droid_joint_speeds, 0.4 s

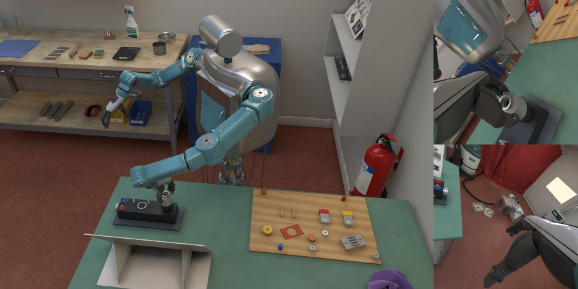R joints 29 47 -16 118 41 -90 31, 472 -315 249, 0 0 -100, 100 0 0, 96, tips 15 -12 123, 21 106 124, 4 106 125. L joints 81 17 -99 43 120 -98 -130, 475 173 152, 0 0 -100, 91 42 0, 45, tips 15 -16 125, 24 -76 126, 6 -76 125. Torso joints 447. Base. Camera 866 1157 1283, -43 -64 -64, -83 56 -1

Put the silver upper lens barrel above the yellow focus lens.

[0.00, 0.00, 0.00, 0.00, 0.00, 0.00, 0.00, 0.00, 0.000, 0.000, 0.000, 0.000, 0.000, 0.000, 0.000, 0.000, 0.000, -0.06, 0.36, 0.16, 0.45, 0.10, 0.46, 0.81, 0.46, -0.002, 0.024, 0.001, 0.001, -0.018, 0.001, 0.000, -0.016, 0.002, 0.000, 0.000, 0.000, 0.000]
